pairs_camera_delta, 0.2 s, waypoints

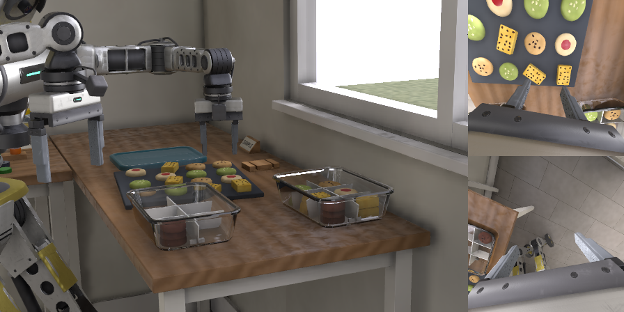R -257 15 1149, 3 97 22, -50 21 -84, 110. L -34 -16 1731, 3 97 22, 100 -4 6, 59. Base. Camera 1268, -3 -97 -22

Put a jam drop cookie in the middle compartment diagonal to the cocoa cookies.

R: position x=+0 y=+1 z=+0 | L: position x=+11 y=-6 z=+39 rotation rx=+0.5 ry=+8.3 rz=+2.0 | base forward=+0 left=+0 turn_left=+0.0
